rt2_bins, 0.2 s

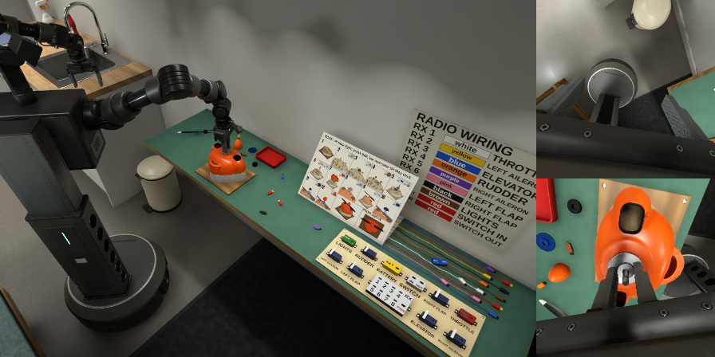R 96 -698 146, 0 0 -100, -90 43 0, 23. L 484 -41 289, 0 0 -100, 0 -100 0, 110. Base. Camera -1130 -758 1113, 72 -8 -69, -10 -99 0

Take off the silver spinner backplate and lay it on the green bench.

0 128 128 128 129 128 128 208 128 128 128 128 128 128 0 128 128 128
